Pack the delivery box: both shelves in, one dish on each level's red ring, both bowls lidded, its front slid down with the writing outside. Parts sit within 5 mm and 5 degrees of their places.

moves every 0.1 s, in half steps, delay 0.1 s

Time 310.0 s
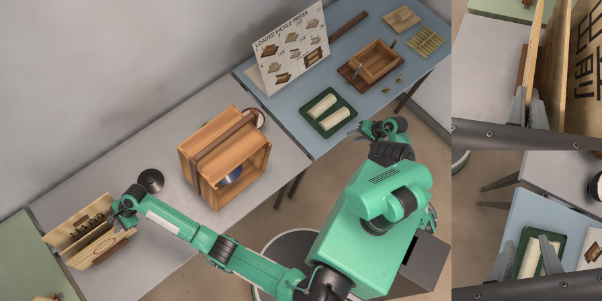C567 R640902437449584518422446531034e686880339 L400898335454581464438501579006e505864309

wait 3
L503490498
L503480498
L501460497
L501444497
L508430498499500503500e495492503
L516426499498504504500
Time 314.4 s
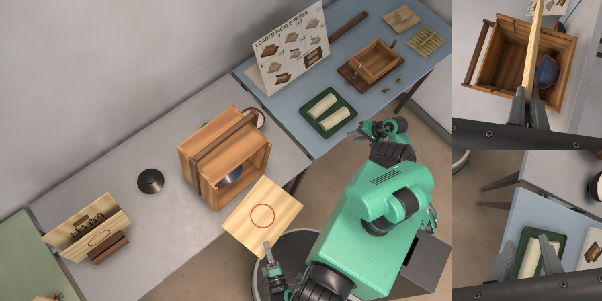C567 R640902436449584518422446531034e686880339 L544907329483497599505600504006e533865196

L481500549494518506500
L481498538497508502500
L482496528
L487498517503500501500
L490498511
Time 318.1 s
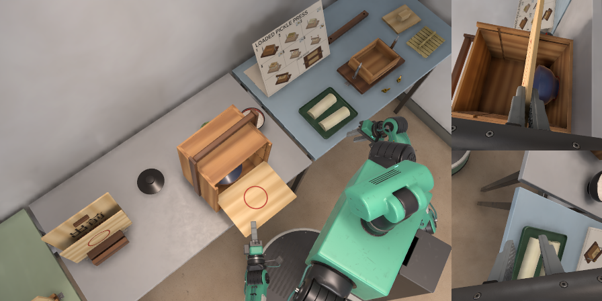C567 R640902436449584518422446531034e686880339 L533909346496500600500600500006e524870208

L498498508
L495496515503496501500
L490496522503494501500
L488496526
L482496532502496499500
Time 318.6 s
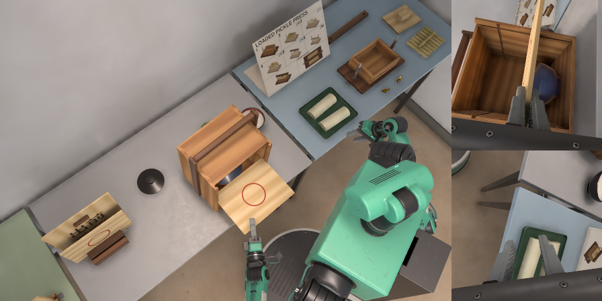C567 R640902436448584518422446531034e686880339 L531909350493500600500600500006e526873210

L475496536
L474496537
L473496533
L479498527e482506525
L485496518e485502518
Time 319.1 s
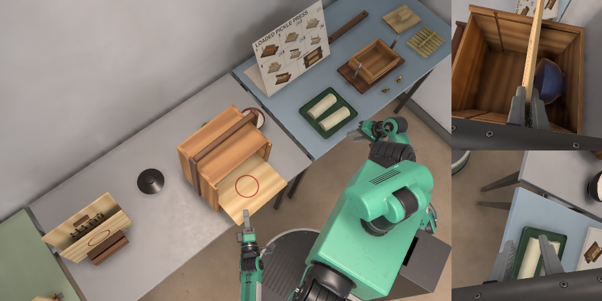C567 R640902436449584518422446531034e686880339 L524908359491500600500600500006e524877217

L493498511500500500520e493502511
Le494500506
hold
hold
hold
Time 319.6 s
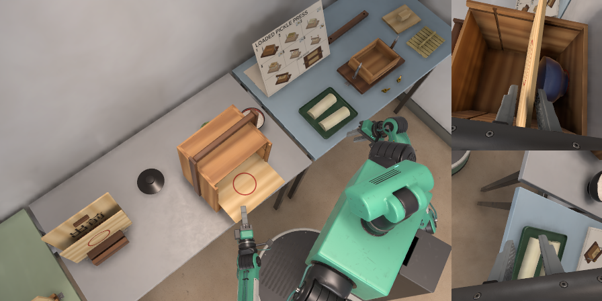C567 R640902436449584518422446531034e686880339 L523908360492501600500600499026e523877218

hold
R503486501499498503500 L502498492
R507470503498496504500 L503498482
R511444507495494508500 L506498464
R511420510493492511500e534494552 L506498449
R505400516491492515500e543490574 L507500442
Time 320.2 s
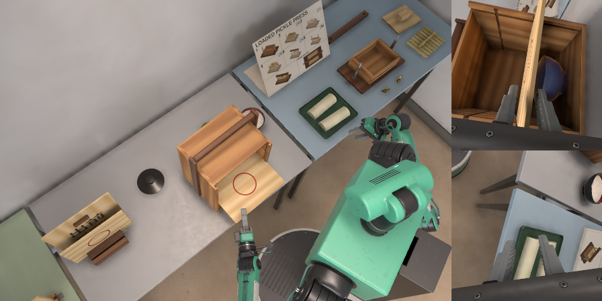C567 R641893437445582514423443530034e692878346 L524908355492501600500600499026e522873213

R492394521488494515500e568466587 L506500445
R467404530481500512500e564464608 L505498459
R439420535475506508497e546468624 L505498474
R415436541470512504500e521478642
R397446542465516500500
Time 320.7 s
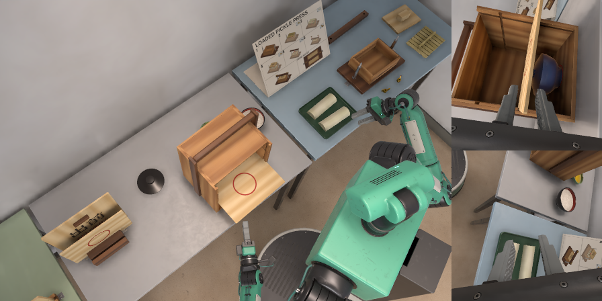C567 R630868445437577499430443542031e704871375 L525908344492501600500600499026e521867206

R388452543464518499500
R388452543465518500496
R390454542467520499500 L501498497
R390460539467520499500
R396482533470518497500
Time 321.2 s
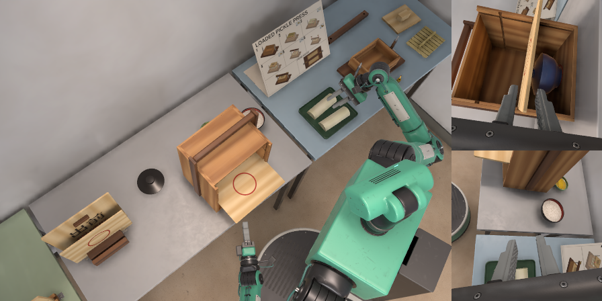C567 R601857457437576485438462569027e696864414 L525908344492501600500600499026e521868206

R401508530475516497500
R412544521481516493500
R418574513487514490500e460500538
R425598504490514487500e458512523
R427610503492512486500e453520519
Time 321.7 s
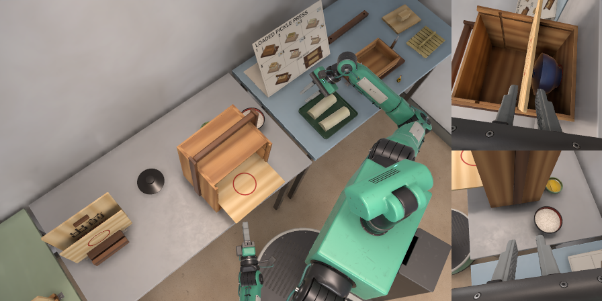C567 R578870462441578480446480582027e686860430 L525908344492501600500600499026e521867206

R428616502492512486500e446528515
R427616500494512487500e436536511
R427616500494512487500e429542503
R429612499493512485500e422544499
R438598498493510488500e424540495
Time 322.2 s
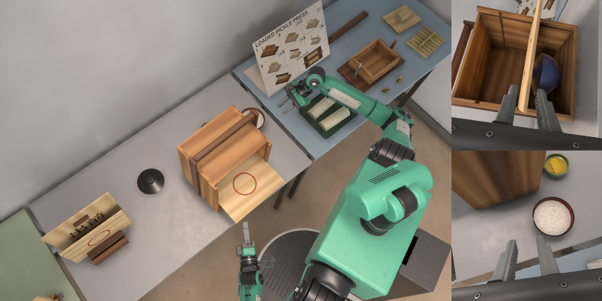C567 R561897463449583480452492587027e669869433 L525908344492501600500600499026e521867206

R447582497495508491500
R463560497496506493500
R477536497
R491516496
R498504497502500499500
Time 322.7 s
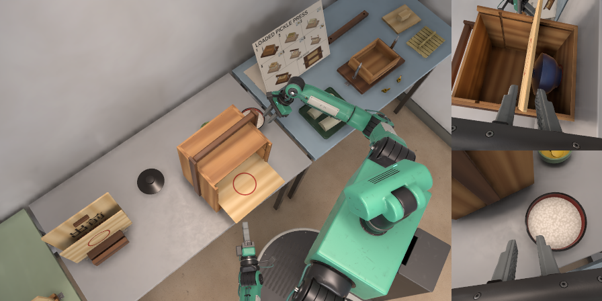C567 R551913464454586478457499590027e658874432 L525908344492501600500600499026e521867206

R501498497
hold
hold
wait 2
R501496497
hold
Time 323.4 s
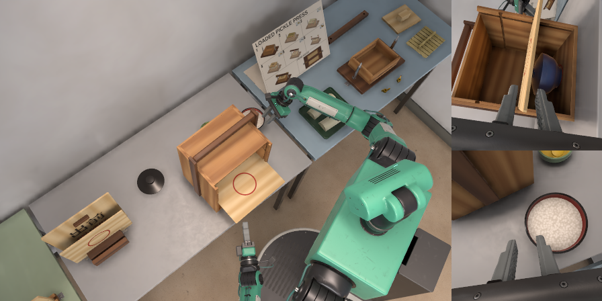C567 R550913463454586479457499590027e658874432 L525908344492501600500600499026e521867206

hold
R502498499
hold
R501500497
R498506497
R494514494
R490524492
R487534490
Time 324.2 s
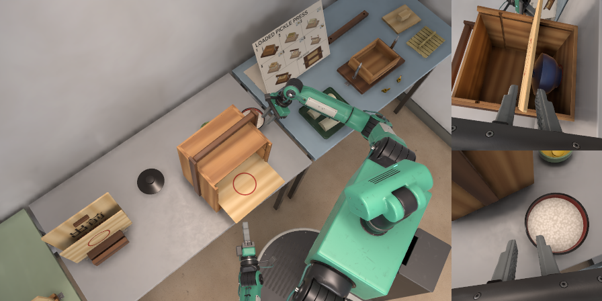C567 R549917463454586479457499590027e657875431 L525908344492501600500600499026e521867206

R481544488
R480546486e474522481
R481544488
R485534491
R489528493
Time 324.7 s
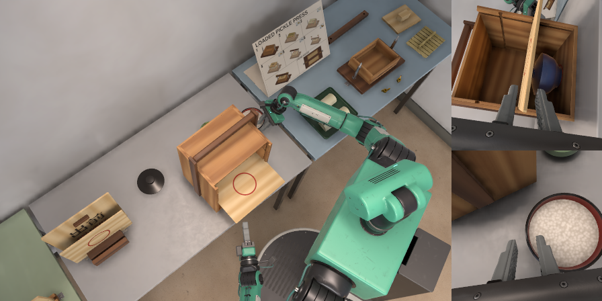C567 R544928460454586479457499590027e651879428 L525908344492501600500600499026e521867206

R493518493
R495510496
R499504498
R501504497
hold
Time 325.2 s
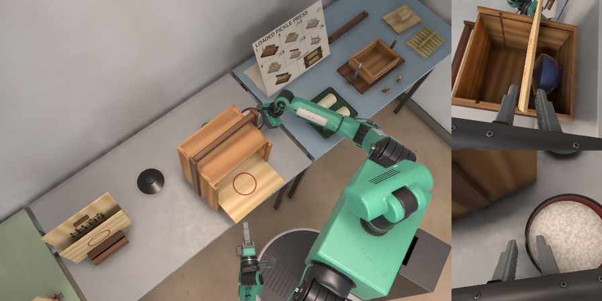C567 R543930459454586479457498590027e650880427 L525908344492501600500600499026e521867206

R501504497500500500473
hold
hold
hold
hold
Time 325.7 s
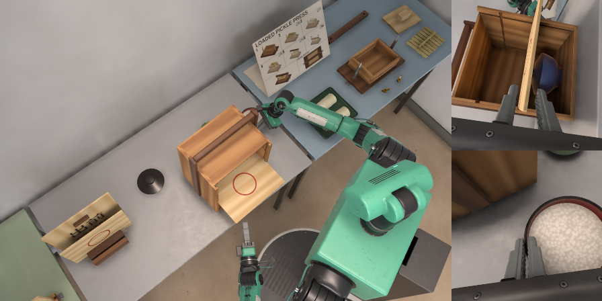C567 R542930459453586479457498590005e650880427 L525908344492501600500600499026e521867206

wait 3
R503498498
R503490498
R509476495
R517460490500496500500
R534452479501492502500
R551448469501490502500e552486501
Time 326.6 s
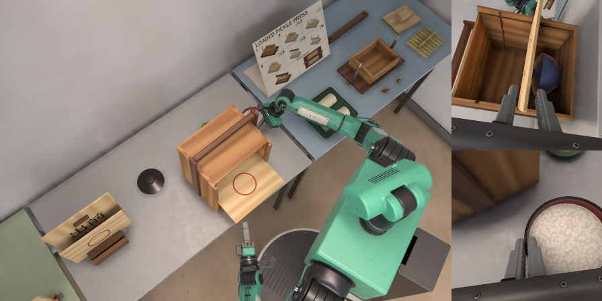C567 R546924457455586478454499589005e655878428 L525908344492501600500600499026e521867206

R569450455501486502500e570482495
R578452447500482500500e578474494
R583456440500478500500
R579458437498476501500
R569458432498474501500
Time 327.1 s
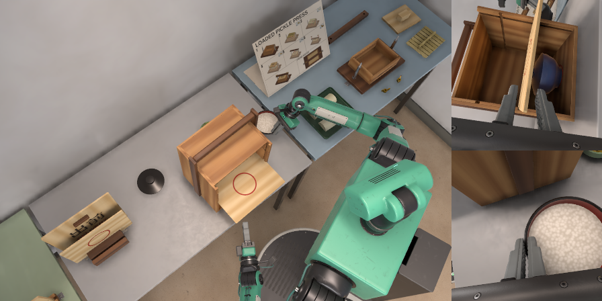C567 R563914445458586472442499582005e675870427 L525908344492501600500600499026e521867206

R561458427500470500500e555468497
R551458422501466502500
R544460419500464500500
R537458419500462500500
R535460420500462500500
